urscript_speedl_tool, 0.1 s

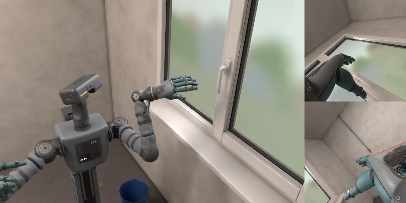R -403 607 605, 99 -2 14, 13 -30 -95, 96, tips 15 -12 123, 21 106 124, 4 106 125, -13 107 122, -28 104 102. L 160 571 1037, 95 20 24, -30 78 55, 96, tips 15 12 123, 21 -106 124, 4 -106 125, -13 -107 122, -28 -104 102. Camera 2011, 0 51 86, 100 -1 0

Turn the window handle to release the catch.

speedl(in_tool([0.000, 0.000, 0.000, 0.00, 0.00, 0.00]), a=5) # right
rq_move(0) # right
set_thumb([0.000, 0.000, 0.000]) # right
set_index([0.000, 0.000, 0.000]) # right
set_middle([0.000, 0.000, 0.000]) # right
set_ring([0.000, 0.000, 0.000]) # right
set_little([0.000, 0.000, 0.000]) # right
speedl(in_tool([-0.015, 0.018, -0.001, -0.04, -0.21, 0.16]), a=5) # left
rq_move(0) # left
set_thumb([0.000, 0.000, 0.000]) # left
set_index([0.000, 0.000, 0.000]) # left
set_middle([0.000, 0.000, 0.000]) # left
set_ring([0.000, 0.000, 0.000]) # left
set_little([0.000, 0.000, 0.000]) # left
